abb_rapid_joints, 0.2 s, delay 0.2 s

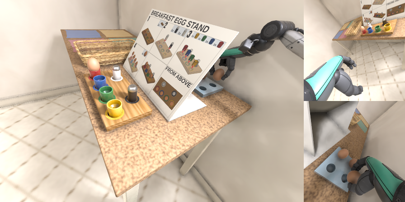R joints 114 77 -77 83 87 -69 -11, 628 -482 877, 3 -15 -99, 97 25 -1, 37, tips 15 20 124, 24 71 125, 6 74 125, -10 41 59, -22 41 54. L joints 136 104 -69 124 109 -92 7, 392 368 988, 1 -1 -100, -94 34 -1, 62, tips 15 -8 124, 24 -85 126, 6 -85 125, -10 -41 66, -22 -39 59. Torso joints 82. Base. Head -18 20. Camera 251 -29 1106, 71 -29 -65, -29 -95 11
T_ROB_R: MoveAbsJ [114.0,76.6,-76.5,83.0,86.6,-68.7,-11.4], vmax, fine, tool0;
T_ROB_R: g_MoveTo 37.5;
T_ROB_R: Set_thumb [14.7,19.8,124.2];
T_ROB_R: Set_index [24.2,70.9,125.1];
T_ROB_R: Set_middle [6.2,73.8,124.9];
T_ROB_R: Set_ring [-9.8,41.4,59.0];
T_ROB_R: Set_little [-21.6,40.6,53.5];
T_ROB_L: MoveAbsJ [136.4,104.0,-69.3,124.5,109.4,-92.3,6.6], vmax, fine, tool0;
T_ROB_L: g_MoveTo 62.4;
T_ROB_L: Set_thumb [15.0,-7.9,124.5];
T_ROB_L: Set_index [24.1,-85.5,125.5];
T_ROB_L: Set_middle [6.3,-85.2,125.1];
T_ROB_L: Set_ring [-10.2,-40.6,66.1];
T_ROB_L: Set_little [-21.7,-38.8,59.3];
Set_torso [82.0];
Set_base [0.0,0.0,0.0];
Set_head [-18.0,20.1];

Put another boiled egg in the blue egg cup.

T_ROB_R: MoveAbsJ [118.7,76.6,-81.0,82.7,87.6,-68.8,-11.3], vmax, fine, tool0;
T_ROB_R: g_MoveTo 22.6;
T_ROB_R: Set_thumb [16.9,28.9,123.3];
T_ROB_R: Set_index [23.5,66.1,124.2];
T_ROB_R: Set_middle [6.2,70.9,124.4];
T_ROB_R: Set_ring [-10.3,42.9,56.4];
T_ROB_R: Set_little [-21.6,41.6,52.0];
T_ROB_L: MoveAbsJ [136.6,103.9,-69.0,124.4,109.6,-92.5,6.6], vmax, fine, tool0;
T_ROB_L: g_MoveTo 62.3;
T_ROB_L: Set_thumb [15.0,-7.8,124.4];
T_ROB_L: Set_index [24.0,-85.0,125.5];
T_ROB_L: Set_middle [6.3,-85.3,125.2];
T_ROB_L: Set_ring [-10.3,-40.8,65.8];
T_ROB_L: Set_little [-21.4,-38.7,59.3];
Set_torso [81.1];
Set_base [0.0,0.1,0.0];
